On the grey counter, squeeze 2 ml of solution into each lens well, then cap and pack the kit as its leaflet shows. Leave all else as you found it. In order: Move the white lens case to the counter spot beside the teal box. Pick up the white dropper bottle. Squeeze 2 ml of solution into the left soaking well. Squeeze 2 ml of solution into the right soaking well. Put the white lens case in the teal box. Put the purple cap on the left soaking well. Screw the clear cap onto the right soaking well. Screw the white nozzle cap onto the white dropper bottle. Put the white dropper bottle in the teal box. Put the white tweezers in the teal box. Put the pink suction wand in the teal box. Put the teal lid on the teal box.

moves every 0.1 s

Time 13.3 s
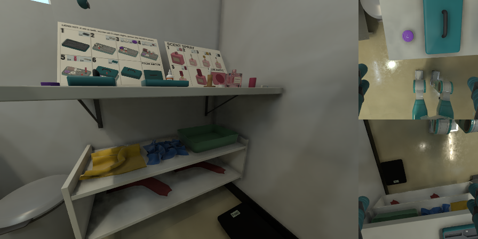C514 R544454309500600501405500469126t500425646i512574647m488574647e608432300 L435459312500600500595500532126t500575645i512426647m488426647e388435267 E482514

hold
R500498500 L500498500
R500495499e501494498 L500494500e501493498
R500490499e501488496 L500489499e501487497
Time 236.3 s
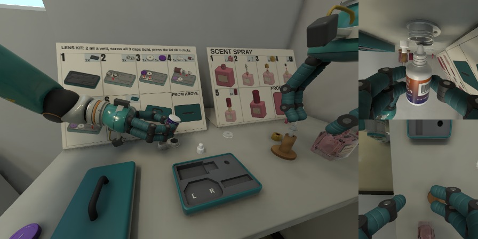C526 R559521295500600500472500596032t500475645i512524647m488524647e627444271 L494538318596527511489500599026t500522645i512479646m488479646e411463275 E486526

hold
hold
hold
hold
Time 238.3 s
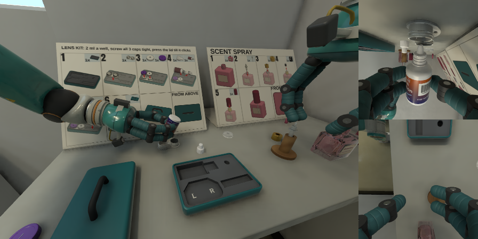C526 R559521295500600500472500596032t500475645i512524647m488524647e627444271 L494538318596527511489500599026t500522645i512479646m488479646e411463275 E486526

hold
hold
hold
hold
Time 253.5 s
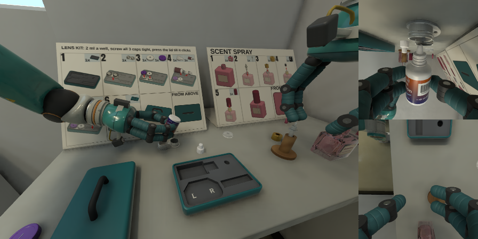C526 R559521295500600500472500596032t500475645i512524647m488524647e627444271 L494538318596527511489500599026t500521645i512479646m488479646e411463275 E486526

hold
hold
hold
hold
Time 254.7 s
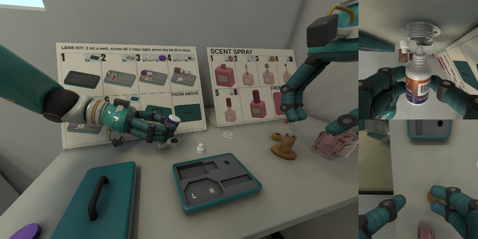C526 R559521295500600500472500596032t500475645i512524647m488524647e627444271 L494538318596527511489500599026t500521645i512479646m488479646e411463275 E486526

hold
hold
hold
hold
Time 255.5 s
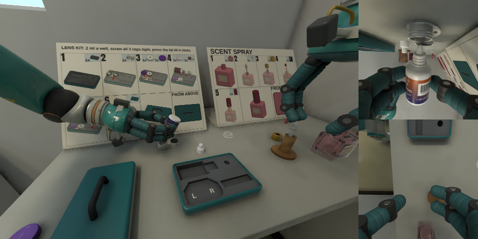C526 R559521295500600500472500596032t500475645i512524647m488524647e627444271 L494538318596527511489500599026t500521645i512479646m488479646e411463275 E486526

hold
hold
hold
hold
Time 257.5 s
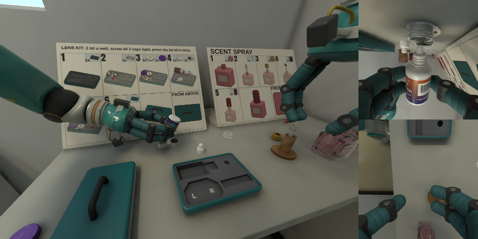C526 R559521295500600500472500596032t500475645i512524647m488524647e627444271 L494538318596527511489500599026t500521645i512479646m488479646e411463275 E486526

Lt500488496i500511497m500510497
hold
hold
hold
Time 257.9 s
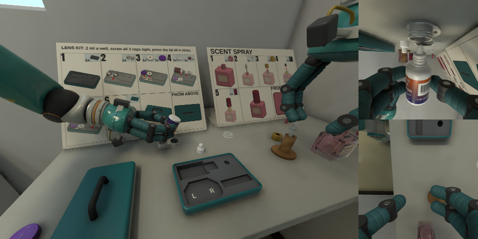C526 R559521295500600500472500596032t500475645i512524647m488524647e627444271 L494538318596527511489500599026t500521645i512479646m488479646e411463275 E486526

hold
hold
hold
hold
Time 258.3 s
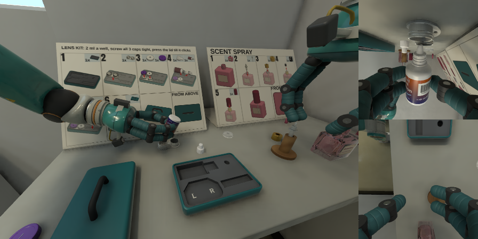C526 R559521295500600500472500596032t500475645i512524647m488524647e627444271 L494538318596527511489500599026t500521645i512479646m488479646e411463275 E486526

hold
hold
hold
hold
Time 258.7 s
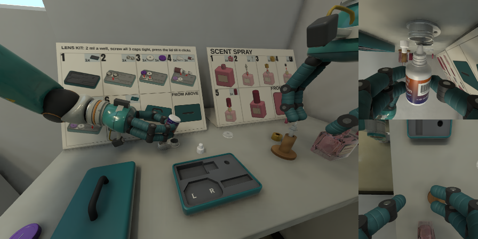C526 R559521295500600500472500596032t500475645i512524647m488524647e627444271 L494538318596527511489500599026t500521645i512479646m488479646e411463275 E486526

hold
hold
hold
hold
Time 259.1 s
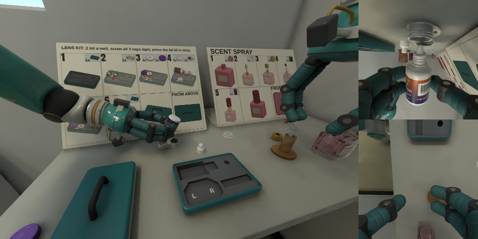C526 R559521295500600500472500596032t500475645i512524647m488524647e627444271 L494538318596527511489500599026t500521645i512479646m488479646e411463275 E486526

hold
hold
hold
hold
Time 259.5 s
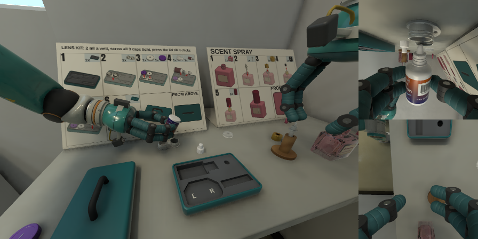C526 R559521295500600500472500596032t500475645i512524647m488524647e627444271 L494538318596527511489500599026t500521645i512479646m488479646e411463275 E486526

hold
hold
hold
hold
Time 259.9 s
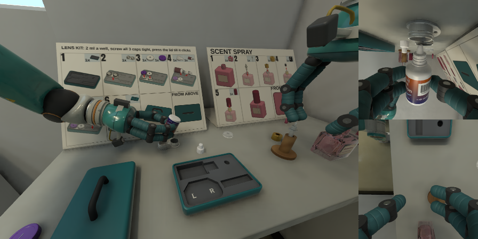C526 R559521295500600500472500596032t500475645i512524647m488524647e627444271 L494538318596527511489500599026t500521645i512479646m488479646e411463275 E486526

hold
hold
hold
hold
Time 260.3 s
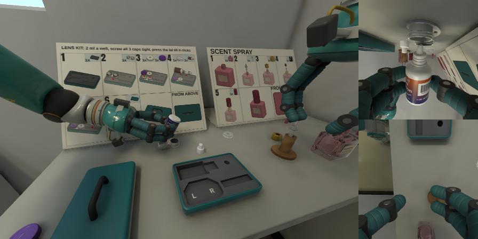C526 R559521295500600500472500596032t500475645i512524647m488524647e627444271 L494538318596527511489500599026t500521645i512479646m488479646e411463275 E486526

hold
hold
hold
hold
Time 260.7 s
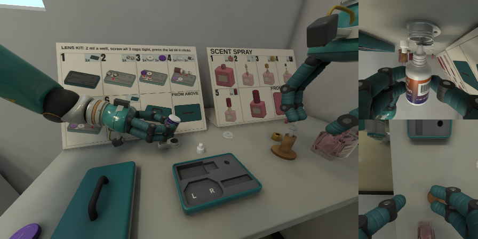C526 R559521295500600500472500596032t500475645i512524647m488524647e627444271 L494538318596527511489500599026t500521645i512479646m488479646e411463275 E486526

hold
hold
hold
hold
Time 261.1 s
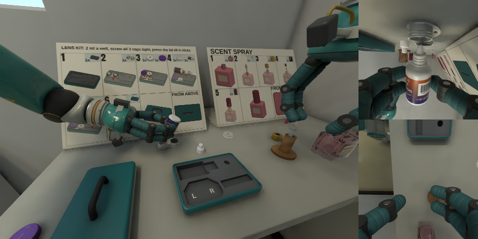C526 R559521295500600500472500596032t500475645i512524647m488524647e627444271 L494538318596527511489500599026t500521645i512479646m488479646e411463275 E486526

hold
hold
hold
hold
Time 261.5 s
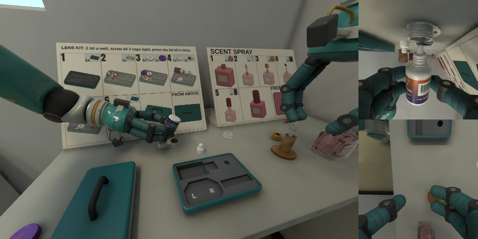C526 R559521295500600500472500596032t500475645i512524647m488524647e627444271 L494538318596527511489500599026t500521645i512479646m488479646e411463275 E486526

hold
hold
hold
hold
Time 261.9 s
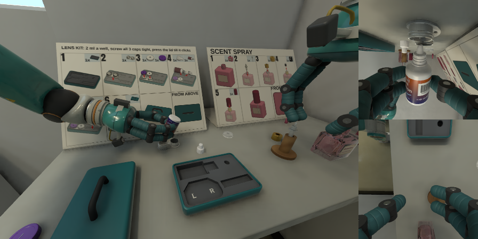C526 R559521295500600500472500596032t500475645i512524647m488524647e627444271 L494538318596527511489500599026t500521645i512479646m488479646e411463275 E486526

hold
hold
hold
hold
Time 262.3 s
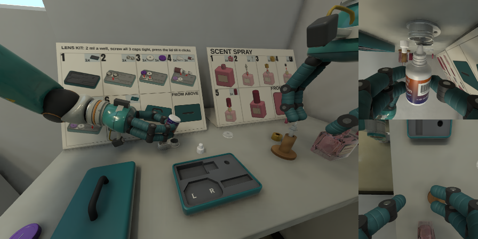C526 R559521295500600500472500596032t500475645i512524647m488524647e627444271 L494538318596527511489500599026t500521645i512479646m488479646e411463275 E486526

hold
hold
hold
hold
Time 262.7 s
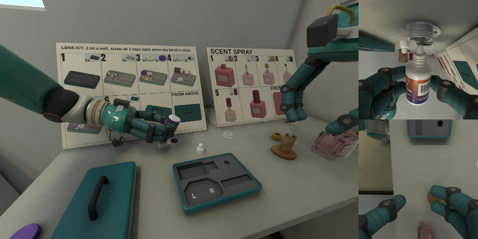C526 R559521295500600500472500596032t500475645i512524647m488524647e627444271 L494538318596527511489500599026t500521645i512479646m488479646e411463275 E486526

hold
hold
hold
hold
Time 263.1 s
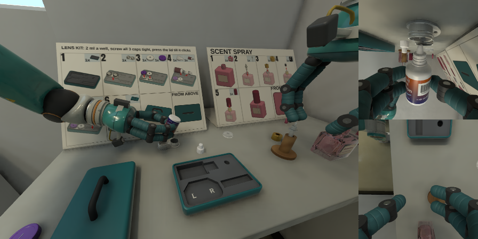C526 R559521295500600500472500596032t500475645i512524647m488524647e627444271 L494538318596527511489500599026t500521645i512479646m488479646e411463275 E486526

hold
hold
hold
hold
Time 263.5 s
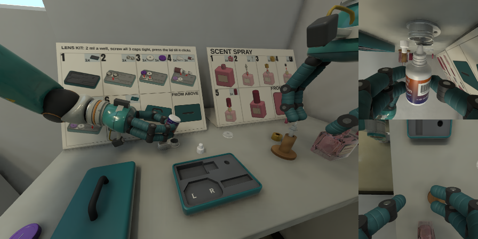C526 R559521295500600500472500596032t500475645i512524647m488524647e627444271 L494538318596527511489500599026t500521645i512479646m488479646e411463275 E486526

hold
hold
hold
hold
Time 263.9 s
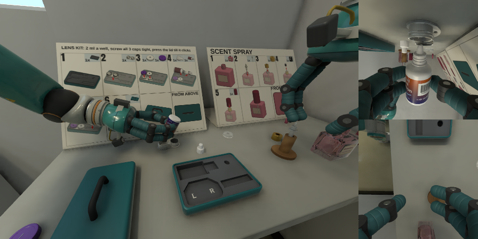C526 R559521295500600500472500596032t500475645i512524647m488524647e627444271 L494538318596527511489500599026t500521645i512479646m488479646e411463275 E486526

hold
hold
hold
hold
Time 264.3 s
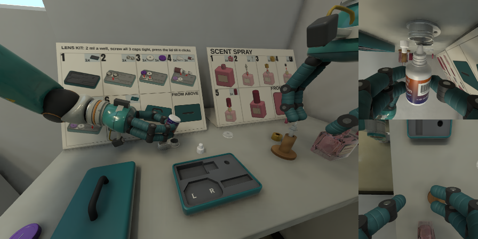C526 R559521295500600500472500596032t500475645i512524647m488524647e627444271 L494538318596527511489500599026t500521645i512479646m488479646e411463275 E486526

hold
hold
hold
hold
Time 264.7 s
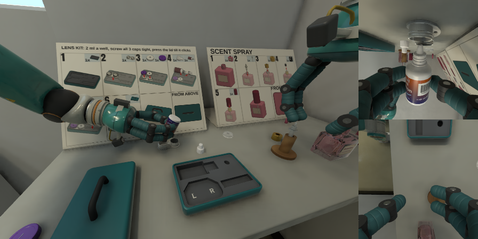C526 R559521295500600500472500596032t500475645i512524647m488524647e627444271 L494538318596527511489500599026t500521645i512479646m488479646e411463275 E486526

hold
hold
hold
hold
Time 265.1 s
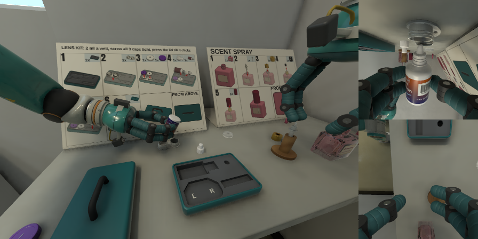C526 R559521295500600500472500596032t500475645i512524647m488524647e627444271 L494538318596527511489500599026t500521645i512479646m488479646e411463275 E486526

hold
hold
hold
hold
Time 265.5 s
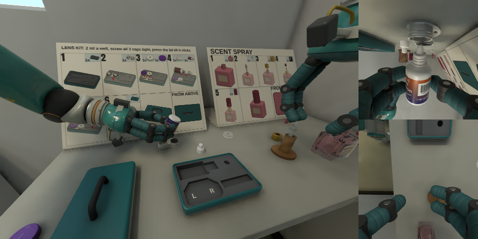C526 R559521295500600500472500596032t500475645i512524647m488524647e627444271 L494538318596527511489500599026t500521645i512479646m488479646e411463275 E486526

hold
hold
hold
hold
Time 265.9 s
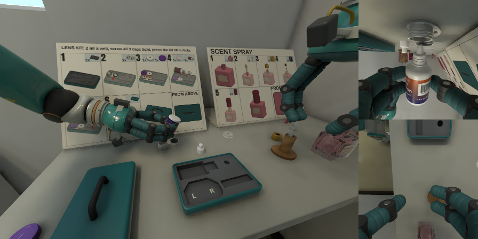C526 R559521295500600500472500596032t500475645i512524647m488524647e627444271 L494538318596527511489500599026t500521645i512479646m488479646e411463275 E486526

hold
hold
hold
hold
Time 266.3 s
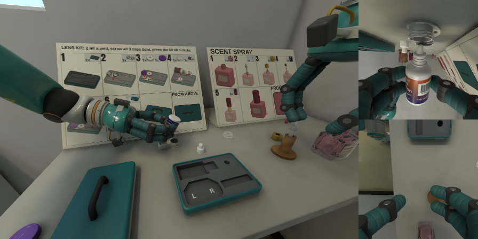C526 R559521295500600500472500596032t500475645i512524647m488524647e627444271 L494538318596527511489500599026t500521645i512479646m488479646e411463275 E486526

hold
hold
hold
hold
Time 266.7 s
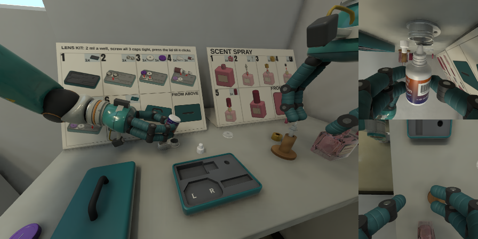C526 R559521295500600500472500596032t500475645i512524647m488524647e627444271 L494538318596527511489500599026t500521645i512479646m488479646e411463275 E486526

hold
hold
hold
hold
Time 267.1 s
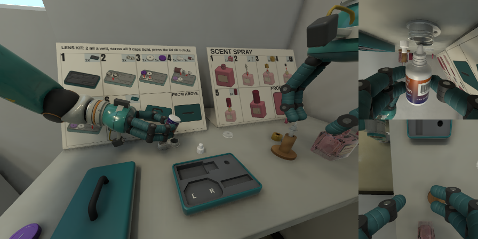C526 R559521295500600500472500596032t500475645i512524647m488524647e627444271 L494538318596527511489500599026t500521645i512479646m488479646e411463275 E486526

hold
hold
hold
hold
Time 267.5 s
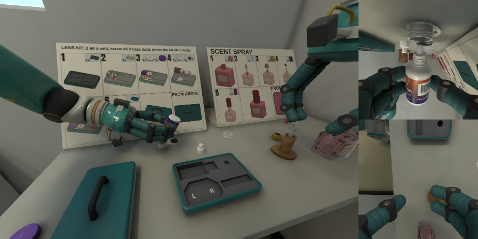C526 R559521295500600500472500596032t500475645i512524647m488524647e627444271 L494538318596527511489500599026t500521645i512479646m488479646e411463275 E486526

hold
hold
hold
hold
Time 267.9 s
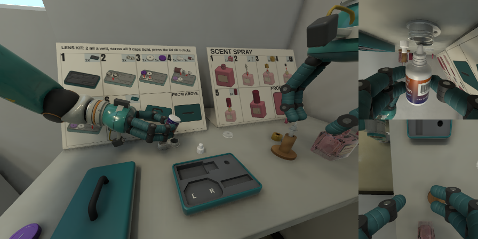C526 R559521295500600500472500596032t500475645i512524647m488524647e627444271 L494538318596527511489500599026t500521645i512479646m488479646e411463275 E486526

hold
hold
hold
hold
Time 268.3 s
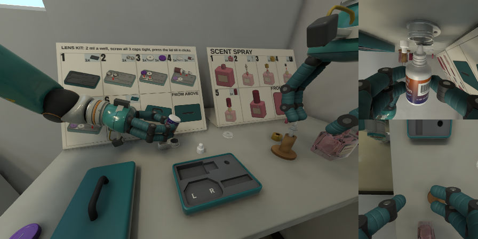C526 R559521295500600500472500596032t500475645i512524647m488524647e627444271 L494538318596527511489500599026t500521645i512479646m488479646e411463275 E486526

hold
hold
hold
hold
